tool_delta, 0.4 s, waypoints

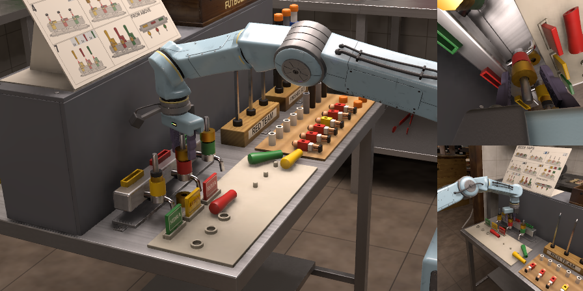R -117 630 1479, 0 100 1, 64 0 -77, 46. Base. Camera 741, -2 39 92, 100 4 0

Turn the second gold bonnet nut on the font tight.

R486504501500500419500 B500500500
